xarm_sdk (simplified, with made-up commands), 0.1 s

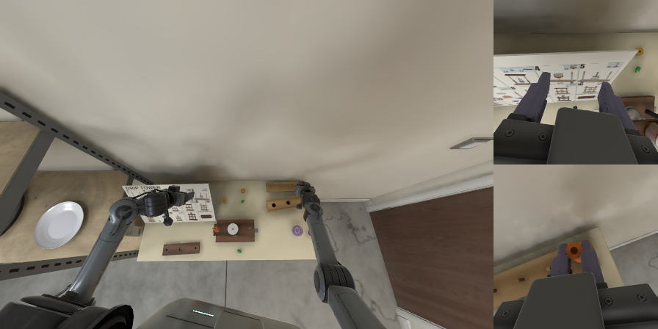R 578 -258 79, 67 0 -74, 0 -100 0, 18. L 348 331 294, 42 0 -91, 0 -100 0, 69. Base. Head 11 66. Camera 218 11 1038, 40 8 -91, 19 -98 0
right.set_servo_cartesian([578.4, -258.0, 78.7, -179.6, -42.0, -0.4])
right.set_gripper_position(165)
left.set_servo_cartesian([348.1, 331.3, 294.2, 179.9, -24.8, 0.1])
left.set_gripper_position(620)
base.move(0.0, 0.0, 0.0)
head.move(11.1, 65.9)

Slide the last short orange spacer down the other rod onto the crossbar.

right.set_servo_cartesian([578.4, -258.0, 88.7, -179.6, -42.0, -0.4])
right.set_gripper_position(0)
base.move(0.0, -0.2, 0.0)
head.move(11.0, 65.9)
